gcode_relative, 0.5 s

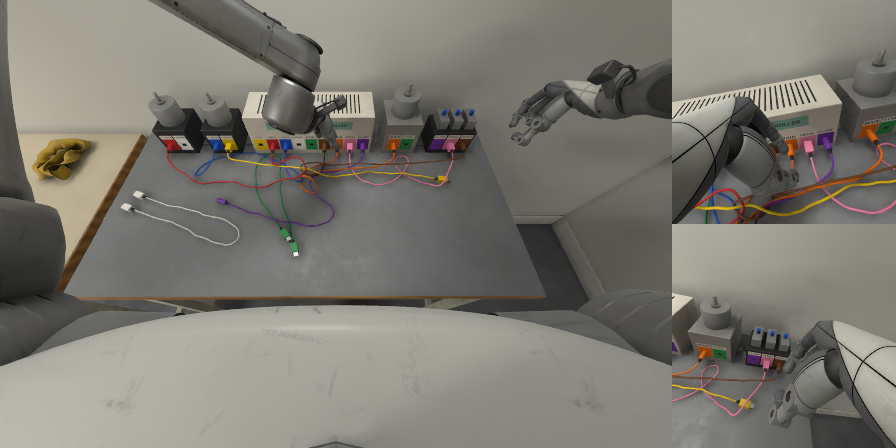R 530 -392 1048, 9 33 -94, 96 -26 0, 13, tips 16 30 122, 18 71 123, 7 47 80, -11 44 71. L 609 2 958, 8 -42 -91, -98 -17 0, 13, tips 15 -30 134, 16 -71 136, 7 -47 80, -11 -43 71. Base. Head 0 62. Camera 119 -2 1390, 47 0 -88, 0 -100 0

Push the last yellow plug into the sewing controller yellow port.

T1 G91 G1 X0.2 Y1.2 Z0.3 A0.0 B0.0 C0.0 S12.7
T2 G91 G1 X0.2 Y1.3 Z0.3 A0.0 B0.0 C0.0 S13.2
M100 (base) -13.4 -19.8 -6.0
